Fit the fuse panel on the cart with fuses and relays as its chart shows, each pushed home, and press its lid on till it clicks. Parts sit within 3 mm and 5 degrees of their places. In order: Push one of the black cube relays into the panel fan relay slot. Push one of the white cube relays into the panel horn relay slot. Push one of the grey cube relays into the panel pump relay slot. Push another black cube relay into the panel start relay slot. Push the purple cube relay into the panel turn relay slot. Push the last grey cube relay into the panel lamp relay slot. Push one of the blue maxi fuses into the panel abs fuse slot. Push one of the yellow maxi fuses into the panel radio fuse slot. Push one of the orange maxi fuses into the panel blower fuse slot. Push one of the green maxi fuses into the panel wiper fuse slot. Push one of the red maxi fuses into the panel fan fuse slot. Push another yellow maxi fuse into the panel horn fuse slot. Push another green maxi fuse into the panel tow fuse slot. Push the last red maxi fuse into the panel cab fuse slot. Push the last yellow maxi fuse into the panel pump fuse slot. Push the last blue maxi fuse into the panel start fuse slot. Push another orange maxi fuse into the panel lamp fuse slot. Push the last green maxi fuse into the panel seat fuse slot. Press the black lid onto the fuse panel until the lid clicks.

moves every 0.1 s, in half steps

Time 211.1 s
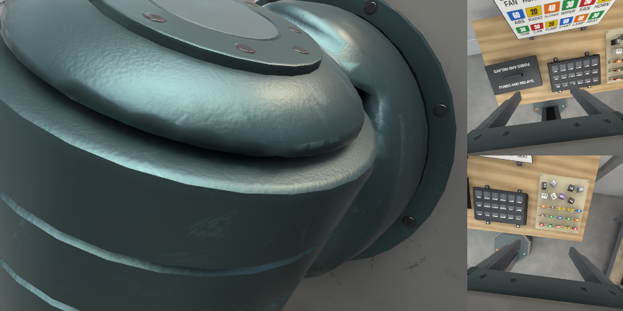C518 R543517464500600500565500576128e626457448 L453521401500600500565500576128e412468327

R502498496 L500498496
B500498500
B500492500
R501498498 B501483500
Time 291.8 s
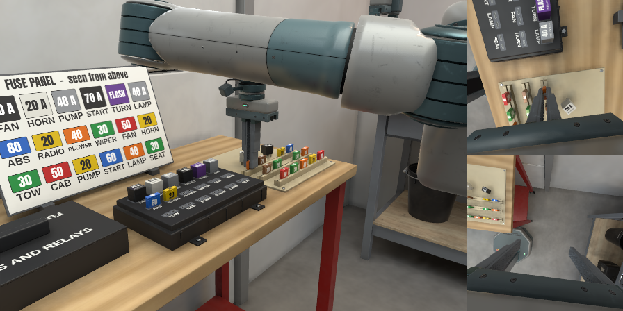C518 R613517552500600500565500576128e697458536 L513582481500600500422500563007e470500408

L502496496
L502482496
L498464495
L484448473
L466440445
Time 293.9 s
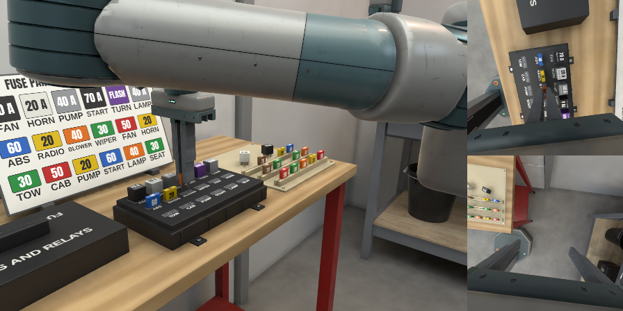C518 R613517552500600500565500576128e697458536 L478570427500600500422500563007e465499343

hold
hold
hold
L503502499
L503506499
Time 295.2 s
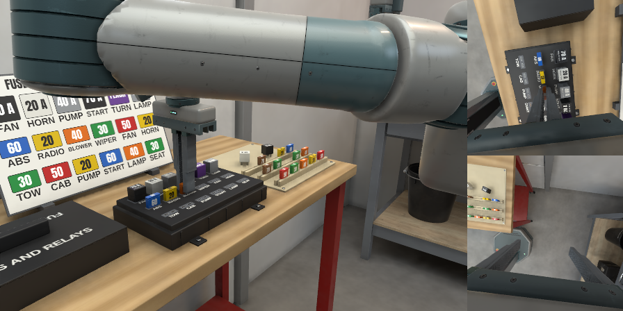C518 R614517552500600500565500576128e696458537 L478575427500600501422499563007e465502343

L501514498
L501498498
L501496498
hold
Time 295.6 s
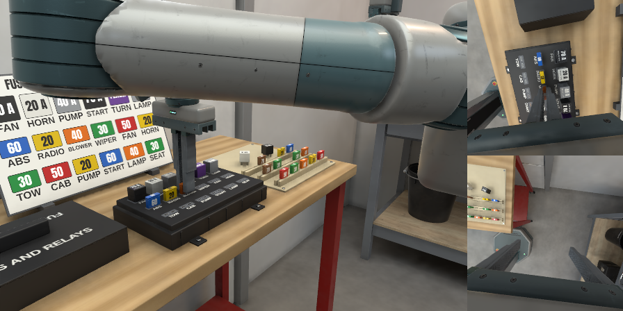C518 R613517552500600500565500576128e696458537 L478575427501600500422500563007e465502343

hold
hold
hold
hold
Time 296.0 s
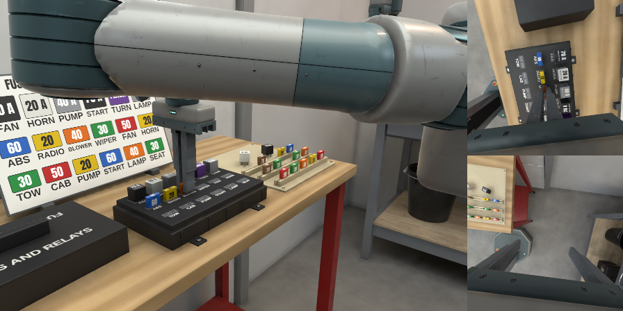C518 R613517552500600500565500576128e697458536 L478575427500600500422500563007e465502343

L501496498500500500515
hold
hold
hold
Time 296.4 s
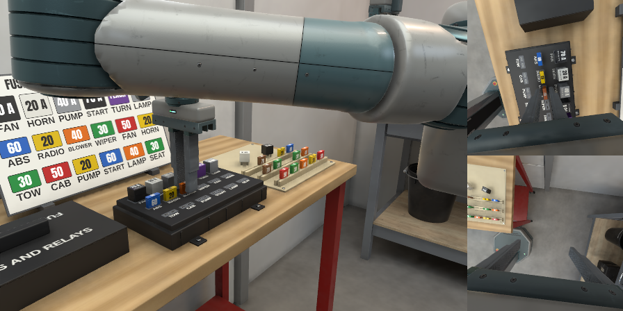C518 R613517552500600500565500576128e697458536 L478575427500600500422500563022e465502343

L501490498e501486503
L501474498e502480501
L512454512
L535442533
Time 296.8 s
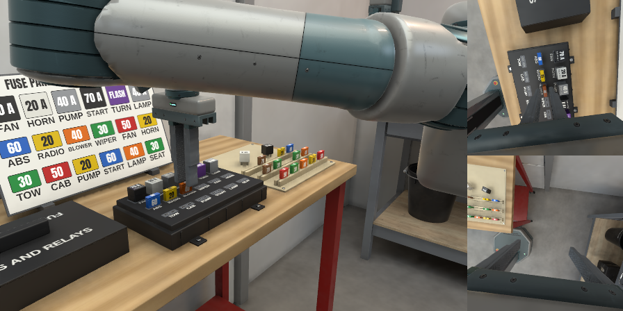C518 R613517552500600500565500576128e697458536 L479570428500600500422500563022e465499343

L559444559500500500503
L576456576
L585472589
L591486591e496472625
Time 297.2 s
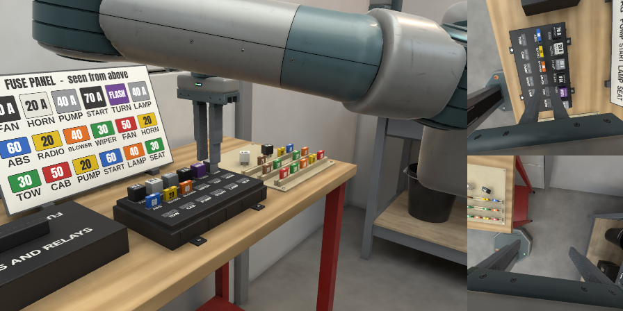C518 R613517552500600500565500576128e696458536 L491564441500600500422500563025e463494358

L592496594
L592500592
L591506591
L590508593502500501500e522490635
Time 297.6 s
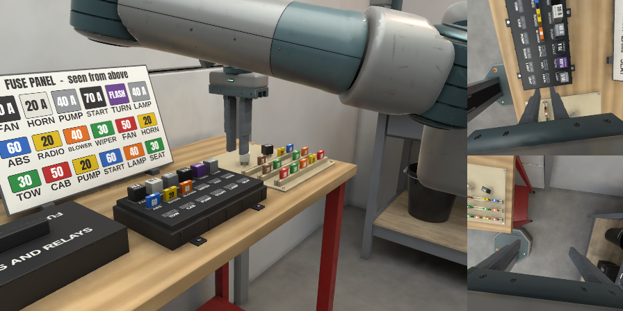C518 R613517552500600500565500576128e697458536 L506564456500600500422500563025e464490380

L590514593
L591516591
L586520587
L578522579
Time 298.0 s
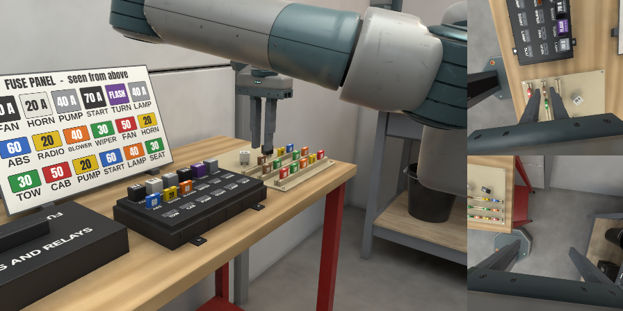C518 R613517553500600500565500576128e697458536 L521567472500600500422500562025e470490402

L566526567
L555528553e532514576
L538528537
L523524521
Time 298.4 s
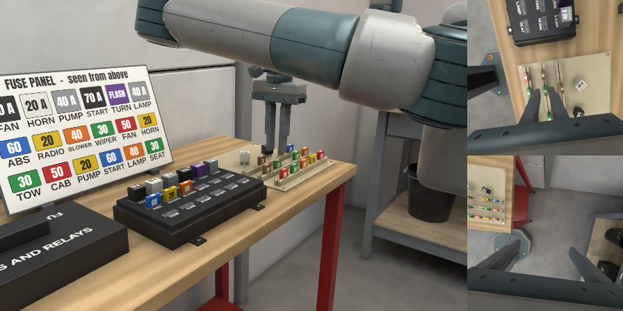C518 R613517552500600500565500576128e697458536 L529572481500600500422500562025e475492416

L509518509
L504510502
hold
hold
hold
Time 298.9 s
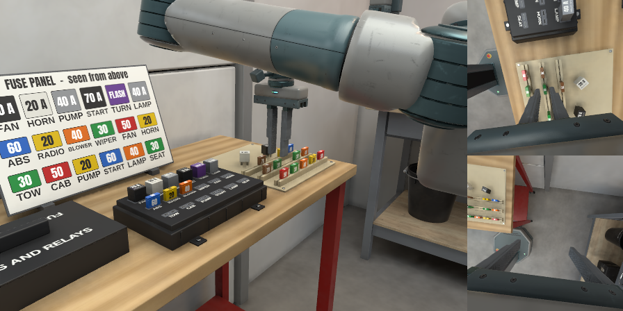C518 R613517552500600500565500576128e697458536 L530574482500600500422500563025e476493418

L500518496
L500536496
L500546496
L499540497
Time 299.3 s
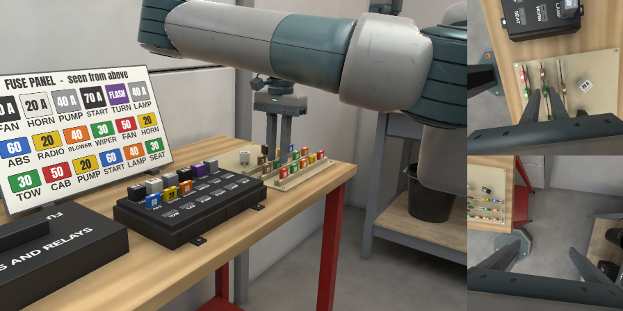C518 R613517552500600500565500576128e697458536 L530578482500600500422500563025e475496418

L501524498
hold
L502502496500500500500
L502498496500500500475
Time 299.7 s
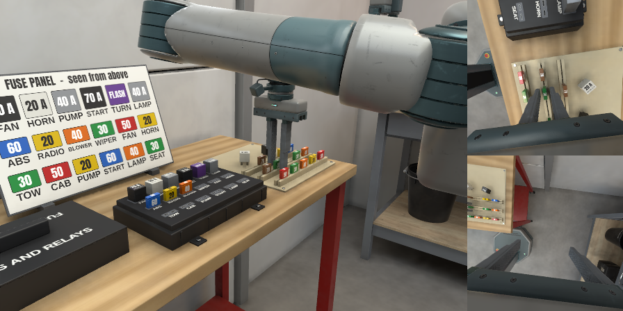C518 R613517552500600500565500576128e697458536 L530582482500600500422500563024e475498419

hold
L499498497
hold
L499496497
L499480497
L498458495
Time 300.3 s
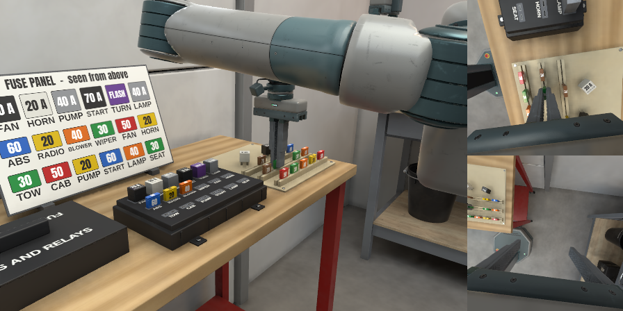C518 R613517552500600500565500576128e697458536 L530581482500600500422500563007e475498419

L484430482
L468414464
L445418438e472452417
L427434419e464460394
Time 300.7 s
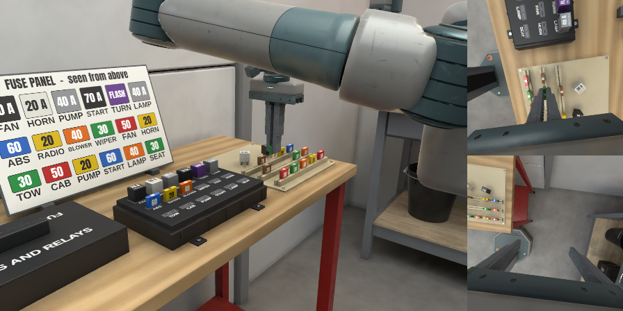C518 R613517553500600500565500576128e697458536 L527571479500600500422499563007e473491411

L413454406
L406470401
L405484398
L405492398
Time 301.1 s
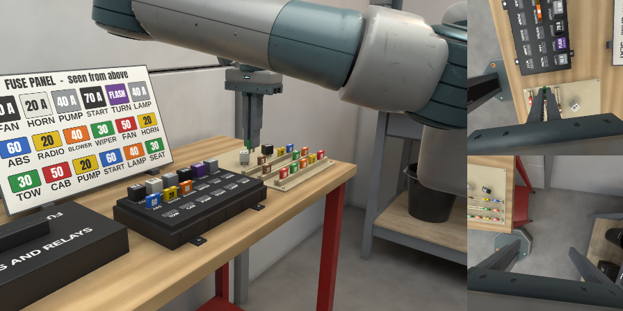C518 R613517552500600500565500576128e697458536 L512563464500600501422500563007e466488389

L405500398
L405506398e486522366
L409514404e493520374
L419520413
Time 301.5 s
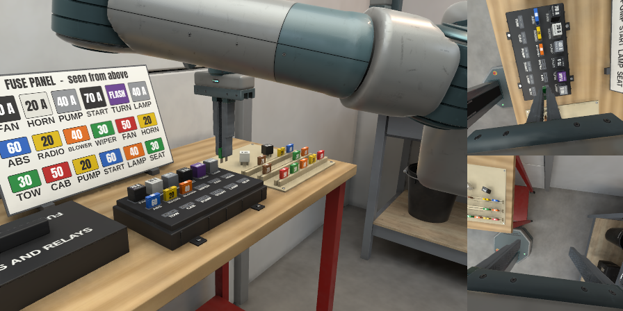C518 R613517552500600500565500576128e697458537 L495564446500600501422500563007e463492366

L434526428
L450530445
L470532465
L486528483
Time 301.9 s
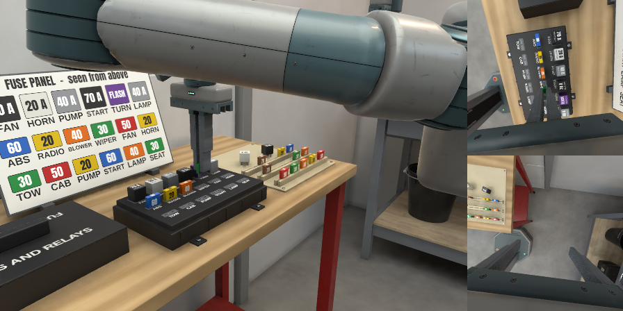C518 R613517552500600500565500576128e697458536 L485569435500600500422500563007e463496353

L496518494
hold
hold
hold
L503502499
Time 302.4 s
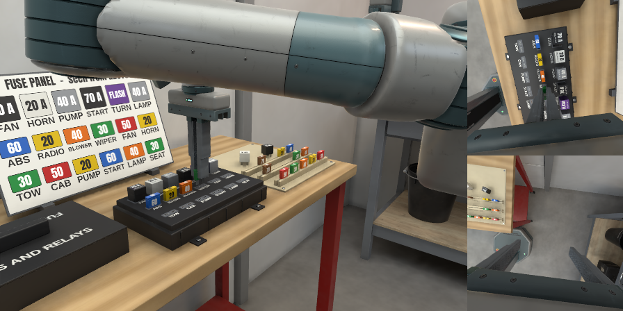C518 R613517552500600500565500576128e697458536 L484571435500600500422500563007e463498353

L503508499
L503516499
L501522498
L501526498
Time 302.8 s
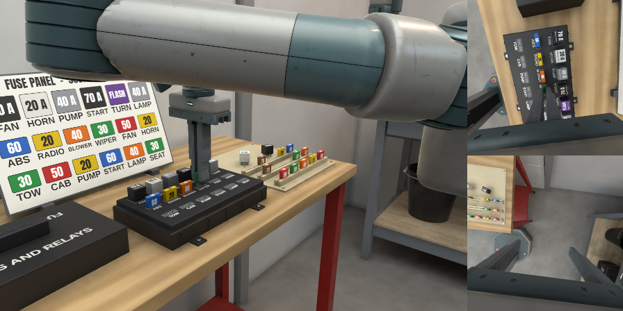C518 R613517552500600500565500576128e697458536 L484573435500600500422500563007e463499353

L501530498
L501534498
L501536498
L501532498
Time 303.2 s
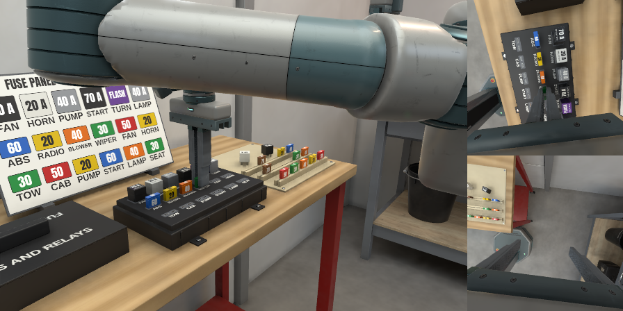C518 R614517552500600500565500576128e696458537 L484576435499600500422499563007e463500353

L501526498
L501512498
L501498498e501494503
L501494498e501490498
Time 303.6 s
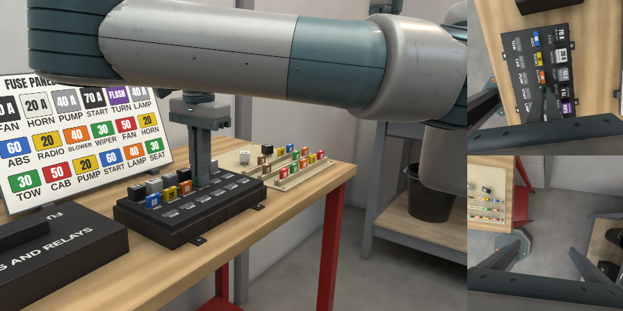C518 R613517552500600500565500576128e696458537 L484576435500600500422500563007e463500353

hold
hold
hold
hold
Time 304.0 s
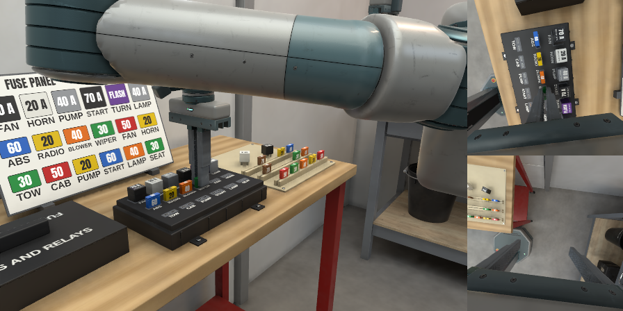C518 R613517552500600500565500576128e697458536 L484576435500600500422500563007e463500353

hold
L501498498
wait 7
L501498498500500500515
hold
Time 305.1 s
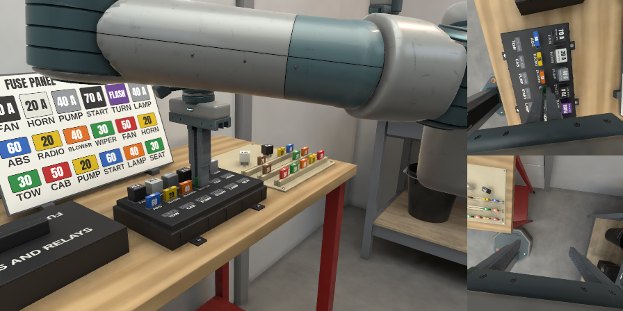C518 R613517552500600500565500576128e697458536 L484576435500600500422500563007e463500353

hold
hold
L501494498
L501478498
L507454503
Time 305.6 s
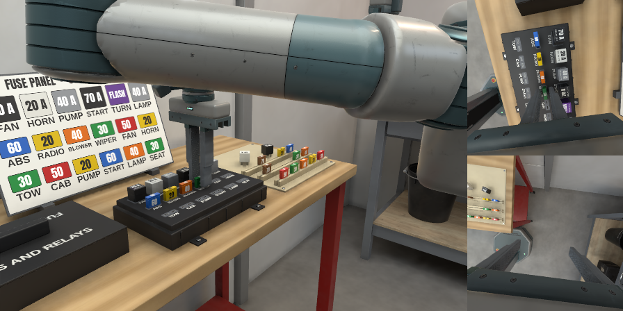C518 R613517552500600500565500576128e697458536 L484575435500600500422500563022e463499353

L528432515
L556422532500500500503
L585438549e501452580
L604460562e503456605
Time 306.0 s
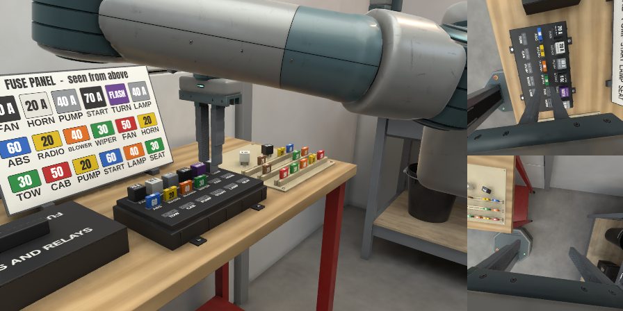C518 R613517552500600500565500576128e697458536 L492563439500600500422500563025e463493359

L614486569e505470621
L617502570e510480629
L617516570e515490636
L616524568e521496634
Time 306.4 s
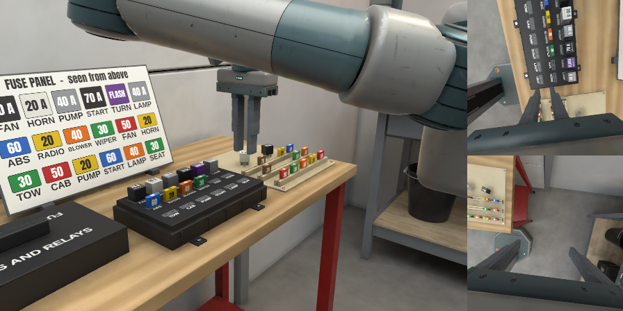C518 R613517552500600500565500576128e696458536 L511563452499600500422500563025e465488381

L609532564e525506630
L597536557e528512618
L580538547
L560538533
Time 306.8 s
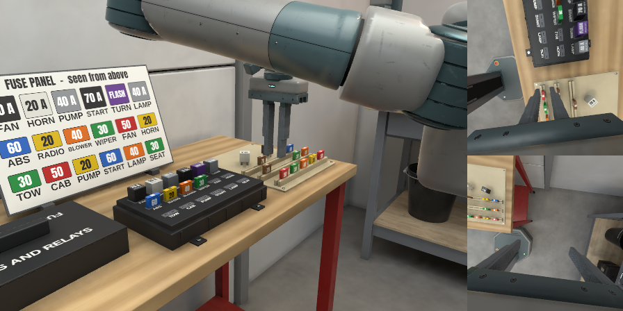C518 R613517553500600500565500576128e697458536 L527568462499600499422500563025e470489402

L537534519
L518528508
hold
L503508499
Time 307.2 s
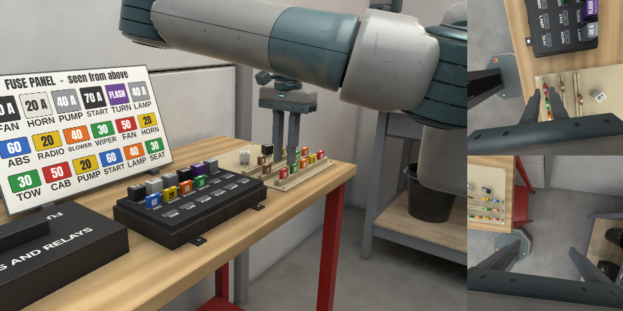C518 R613517552500600500565500576128e697458536 L532574465500600500422500563025e471492408

hold
hold
hold
L501502498
L500516496
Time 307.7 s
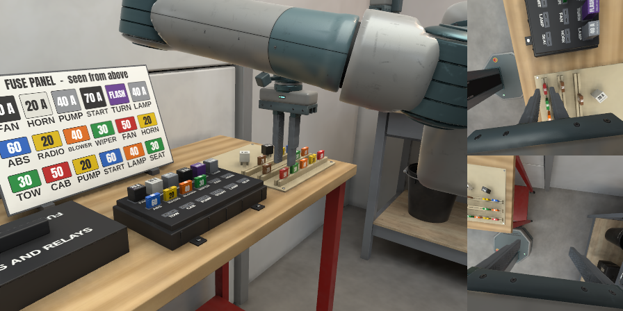C518 R613517552500600500565500576128e697458536 L532574465500600500422500563025e471492408

L500534496
L500542496
L501538498
L501524498
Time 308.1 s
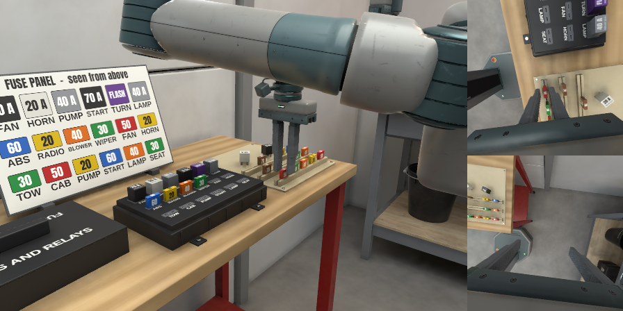C518 R613517552500600500565500576128e697458536 L532580465500600500422500563025e471497409

hold
hold
L500500496500500500475
hold
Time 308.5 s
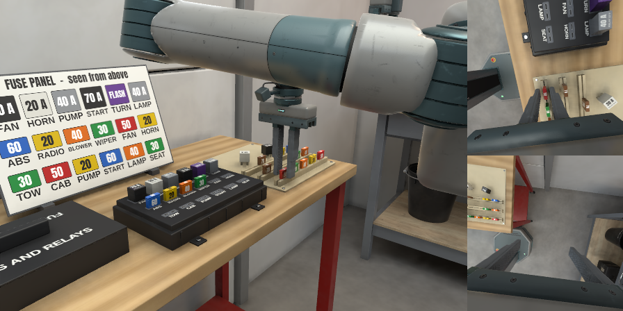C518 R613517552500600500565500576128e697458536 L532582465500600500422500563023e471498409

L499498497
hold
L501494498
L501480498
L495462496
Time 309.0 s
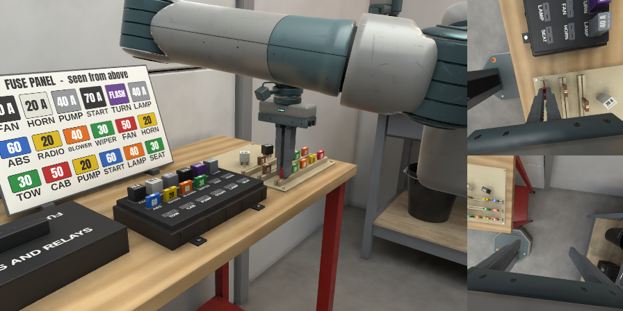C518 R613517552500600500565500576128e697458536 L532581465500600500422500563007e471497409

L471442482e487460455
L439434464e479456420
L409438448
L392450438
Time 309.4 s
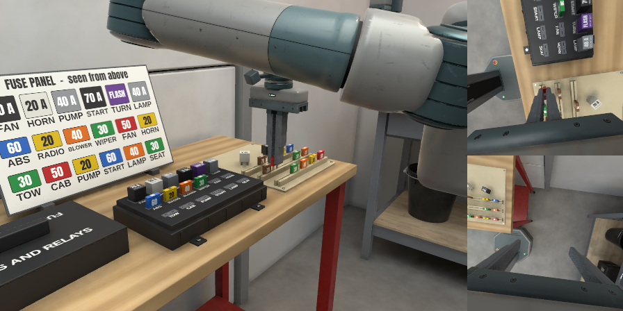C518 R613517553500600500565500576128e697458536 L524571461500600500422500563007e468491398

L383464434
L380474435500500500500
L386484438e484508379
L393494441
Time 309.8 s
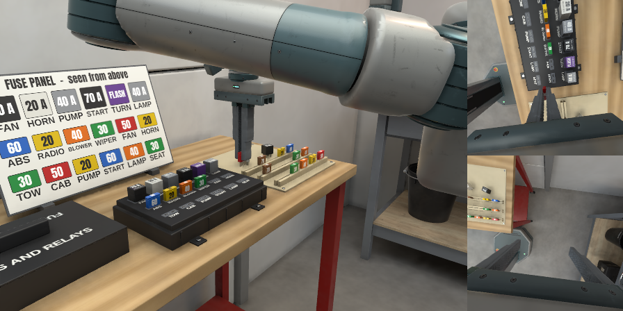C518 R613517552500600500565500576128e697458536 L505566450501600500422500563007e464491376

L411506449
L432518461
L459526475
L481526489
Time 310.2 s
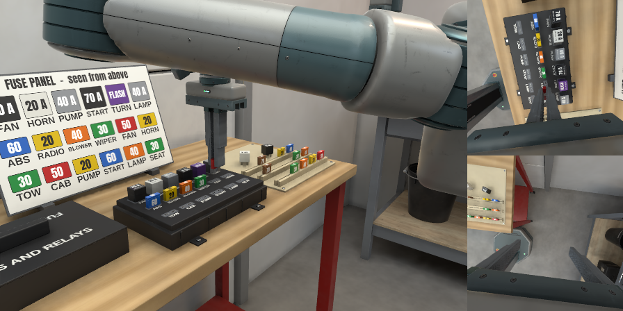C518 R613517552500600500565500576128e697458536 L492569443501600500422501563007e463494364

L494518495
hold
hold
hold
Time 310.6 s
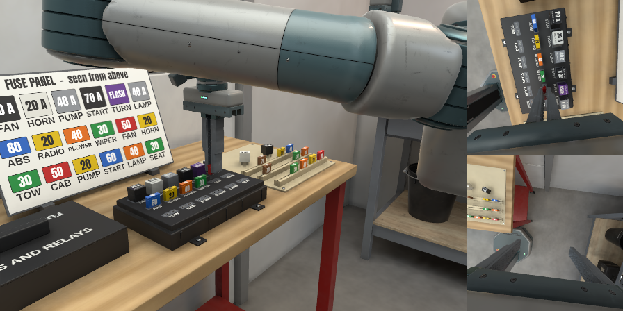C518 R613517552500600500565500576128e697458536 L491571443500600500422500563007e463496363

L503502499
L503508499
L503516499
L501524498
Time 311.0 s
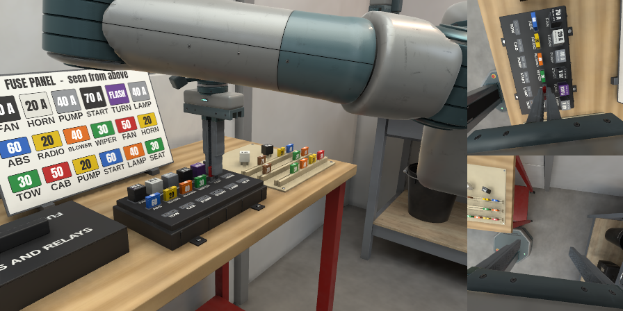C518 R613517552500600500565500576128e697458536 L491573443500600500422500563007e462497363

L501528498
L501530498
L501532498
L501536498
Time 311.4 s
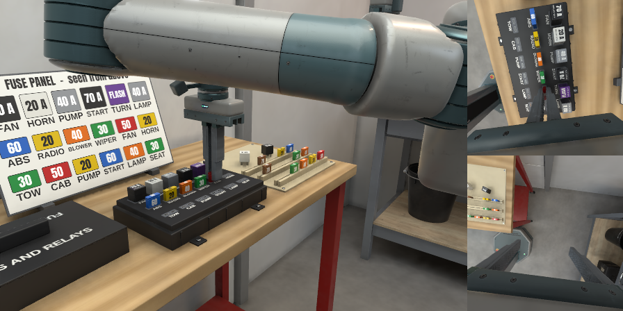C518 R614517552500600500565500576128e697458537 L491575443500600500422500563007e462499364

L501530498
L501528498
L501512498e500498500
L501498498
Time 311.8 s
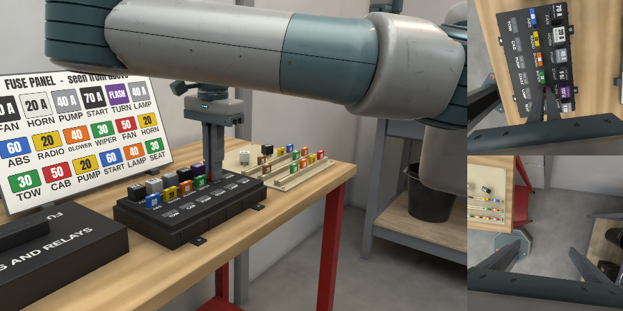C518 R613517552500600500565500576128e696458537 L491575443500600500422500563007e462499364

L501496498
hold
hold
hold
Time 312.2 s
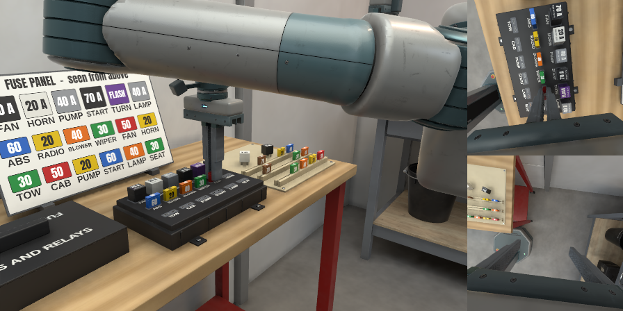C518 R613517552500600500565500576128e696458536 L491575443500600500422500563007e462498364

hold
hold
L501494498502500501515
hold
hold
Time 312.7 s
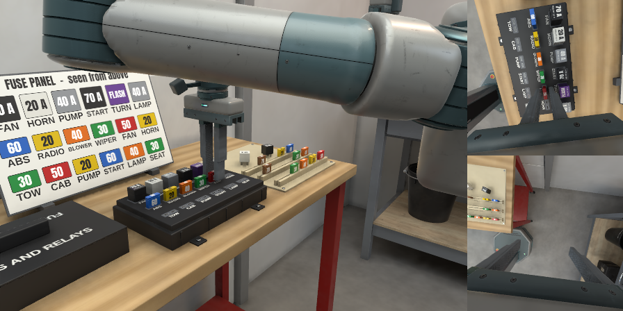C518 R613517552500600500565500576128e697458536 L491575443500600500422500563022e462497364

L501500498500500500500
L501490498
L501474498
L510450511
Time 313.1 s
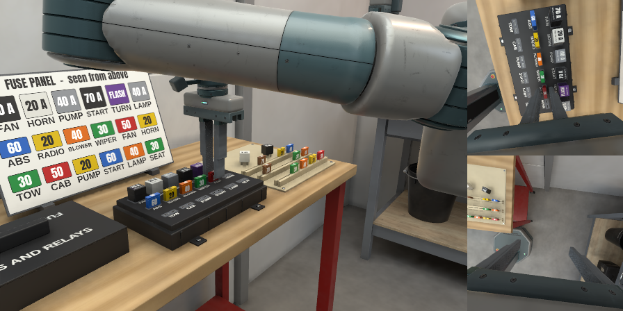C518 R613517552500600500565500576128e697458536 L491573443500600500422500563022e462497364

L527432536
L546432564500500500503
L561446589e513458611
L572468603e519468629
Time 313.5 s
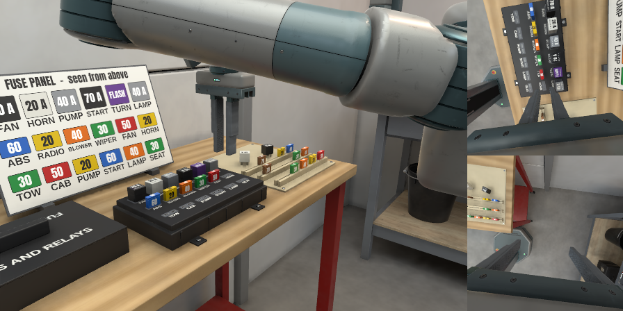C518 R613517552500600500565500576128e697458536 L498563454500600500422500563025e464490374

L576484609e524476636
L578494610
L578502610
L578508610
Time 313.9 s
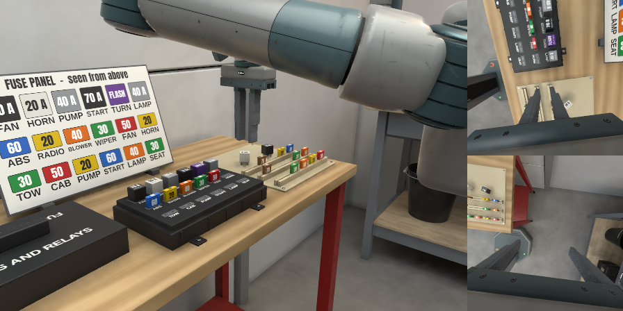C518 R613517552500600500565500576128e697458536 L511562473500600499422500563025e468487397

L576514609502502501500
L576518609e553510625
L576522609e560512621
L573524605e563516614
